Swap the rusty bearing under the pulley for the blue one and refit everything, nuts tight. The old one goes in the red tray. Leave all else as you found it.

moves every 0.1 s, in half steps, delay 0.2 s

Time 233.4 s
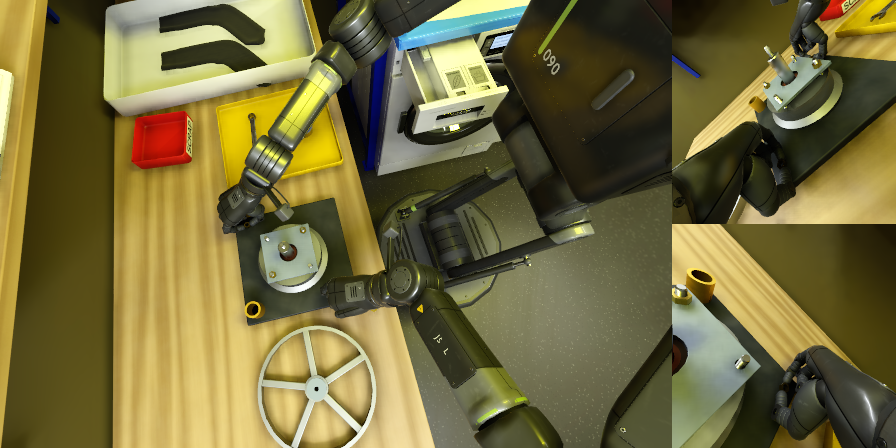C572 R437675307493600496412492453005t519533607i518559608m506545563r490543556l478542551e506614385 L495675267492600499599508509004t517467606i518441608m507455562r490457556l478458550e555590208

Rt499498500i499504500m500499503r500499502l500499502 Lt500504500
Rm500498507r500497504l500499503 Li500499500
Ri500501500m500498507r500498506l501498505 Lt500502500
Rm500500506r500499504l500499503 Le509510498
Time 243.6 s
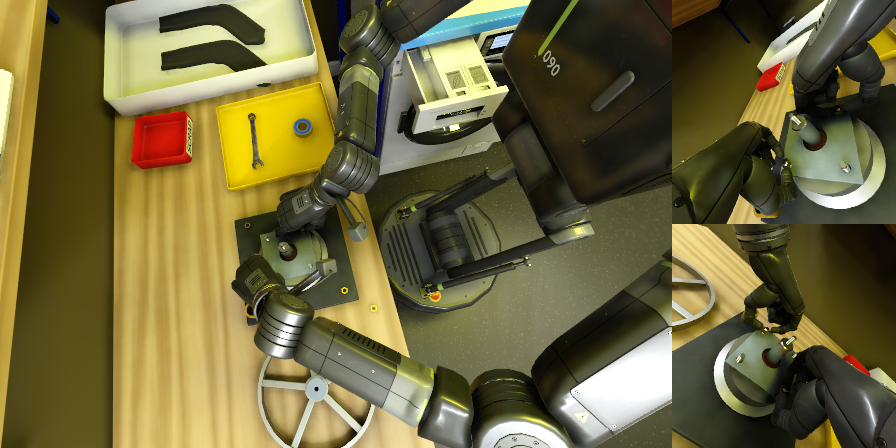C572 R473660299493600498405492471007t518531607i518563607m507543574r490540566l479539560e511621386 L458660274494600505571508430007t518469607i518437608m507457574r490460566l479461559e547605223

hold
hold
R503498500
hold
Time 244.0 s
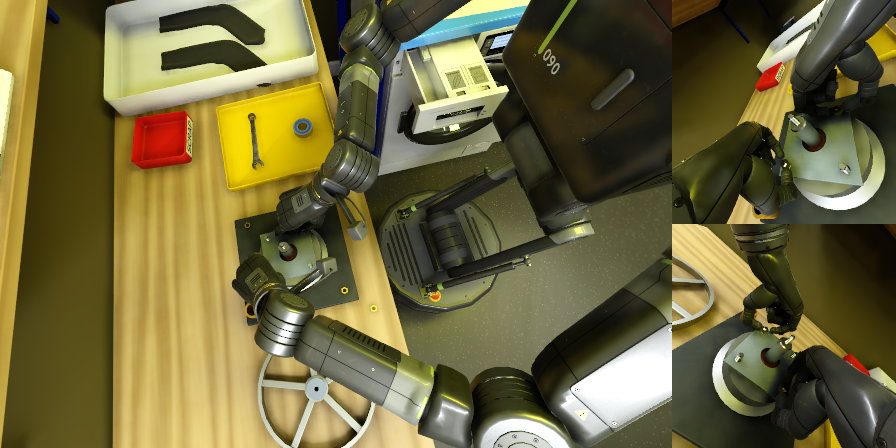C572 R473660299493600498405492471007t518531607i518563607m507543574r490540566l479539560e511620386 L458660274494600505571508430007t518469607i518437608m507457574r490460566l479461559e547605223

hold
R495498484 L482498499
R487498472 L470498500
R478498501 L492496523
R478498544 L528496541
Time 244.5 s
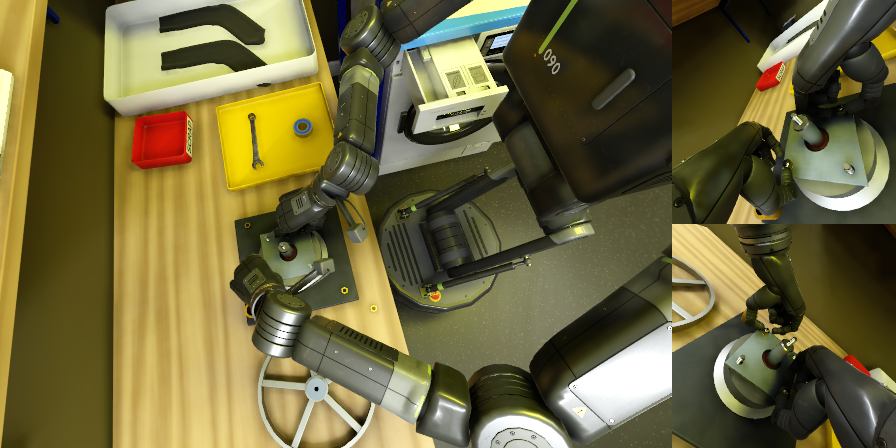C572 R472660297493600498405492471008t517530607i518563607m507543574r490540566l479539560e511621385 L455660274494600505571508430008t518469607i518437608m507457574r490460566l479461559e546605224

R504498556t499501499 L549498526t501499499
R532502546t495502499e507504537 L550498498t506498498
R540504507 L511496464t504498498
R535500459t496501499 L473496450t501500500
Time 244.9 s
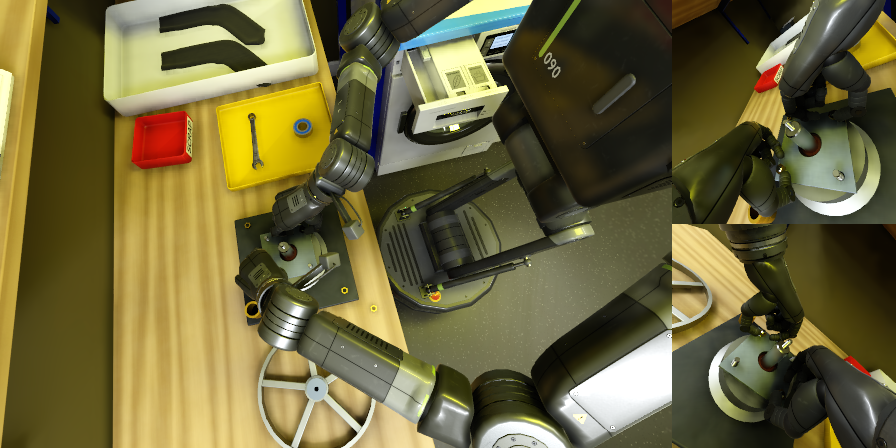C572 R471659299493600497405492470009t526530607i518563607m507543574r490540566l479539560e511620387 L459660276494600506571508430009t515470607i518437608m507457574r490460566l479461559e547606224

R500500446t498500500 L454500475
R472500459i501496499 L458500507
R458498511t500500501 L495500546
R471496551 L530496555e506500495
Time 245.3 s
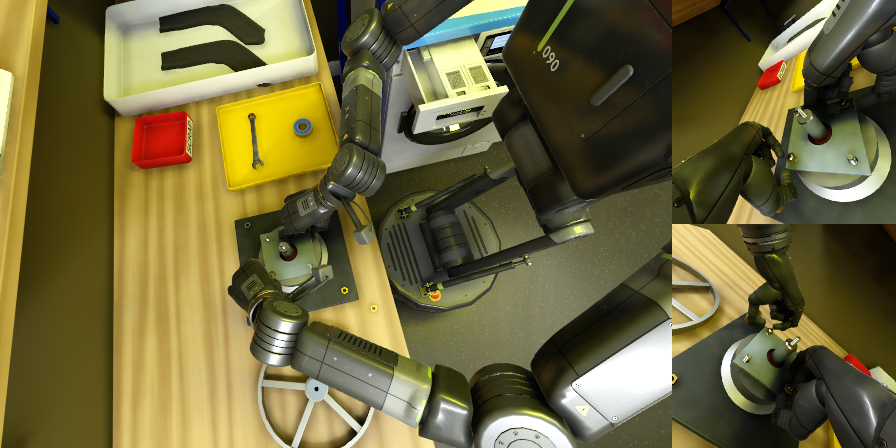C572 R474660296493600498405492471008t517531606i518564608m507543574r490540566l479539560e512621384 L455660272494600505570508429008t518469606i518437608m507457574r490460566l479461559e547605223

R505496561 L552496526
R532500546t495501500 L552498499t506500500
R540506507t490500499e506508495 L513498463t505499499
R533500458 L472496451t501500500
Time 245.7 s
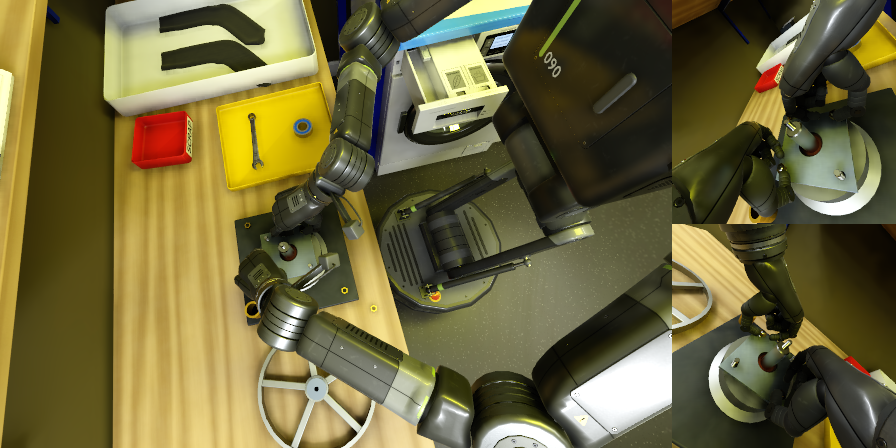C572 R472659300493600497405492470008t525531607i518563608m507543574r490540566l479539560e511620387 L460660276494600506571508430008t516470607i518437608m507457574r490460566l479461559e547605223

R500500446t499500500 L451498474
R471502461i501495498 L454500502t499500500
R456500511 L495500546
R471494551 L530496555
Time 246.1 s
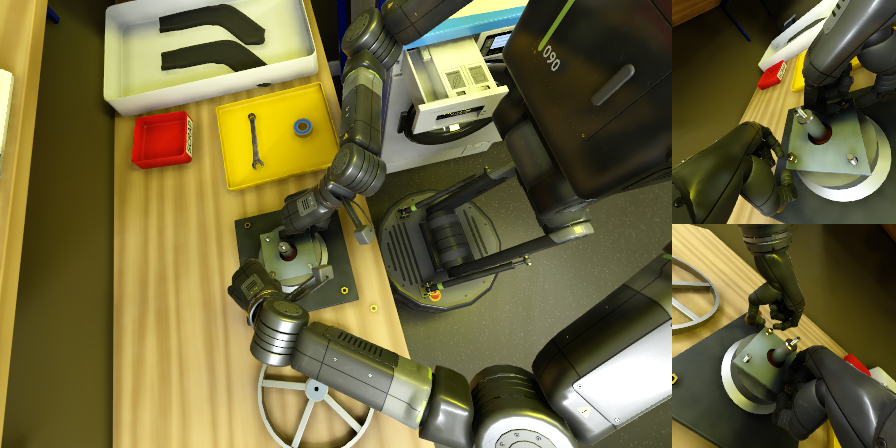C572 R475660297493600497405492471008t517531606i518565609m507543574r490540566l479539560e512621384 L456660271494600505570508429008t518469606i518436608m507457574r490460566l479461559e546604223

R506494558 L552494526
R532498546t495502499e507504537 L548496497t504499500
R540500500t494504498e505506494 L509498461
R533500453t498501499 L472498449
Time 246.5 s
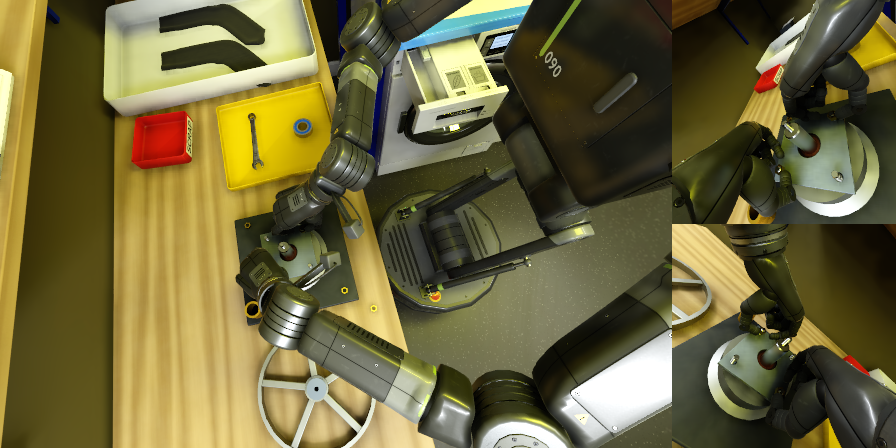C572 R472660301492600498405492471009t520529607i518563608m507543574r490540566l479539560e511620388 L460660277494600505570508430008t517470607i518437608m507457574r490460566l479461559e547605223

R498498444t499500500 L453500473
R473500460 L458500507
R457498512 L496498548
R469496553 L532494556e505500494
